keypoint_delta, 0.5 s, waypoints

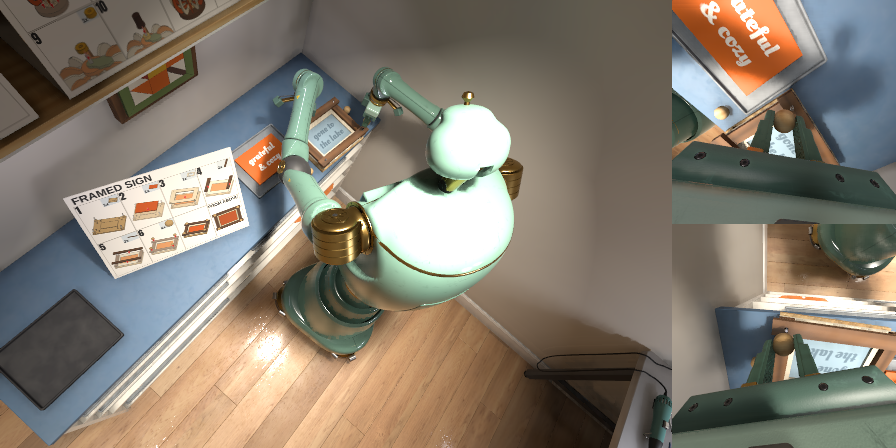R 398 1114 877, 0 100 0, -37 0 -93, 27. L 142 1116 813, 0 100 0, -1 0 100, 27. Base. Camera 1986, 23 90 37, 97 -24 0

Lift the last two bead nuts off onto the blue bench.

R500501515501500459496500541 L506500467511501470492501528 B500500500
